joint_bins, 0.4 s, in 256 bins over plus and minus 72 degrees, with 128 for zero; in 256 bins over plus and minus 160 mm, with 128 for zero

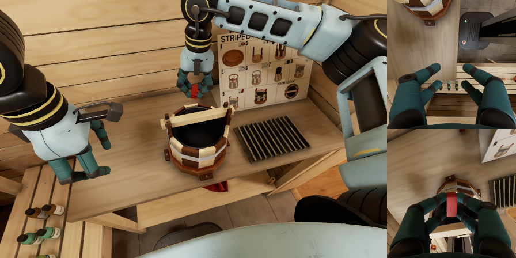R joints 102 37 -89 95 -80 93 -15, 492 -122 1030, 3 5 -100, -29 -96 -6, 13, tips 19 -14 130, 19 15 130, -19 14 131, -19 -15 130. L joints 142 46 -113 132 127 -82 75, 307 129 1071, 0 0 -100, -100 0 0, 39, tips 18 28 131, 19 -27 131, -19 -28 131, -19 27 131. Torso joints 673. Base. Head -15 54. Camera 124 -19 1363, 56 -15 -81, -26 -96 0

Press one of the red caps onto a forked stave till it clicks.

131 127 140 145 140 126 128 0 128 128 128 128 128 128 128 128 128 128 128 128 128 128 128 128 128 128 128 89 128 128 128 128 128 128 128 128 128 128 128 128 128 128 128 128 128 128
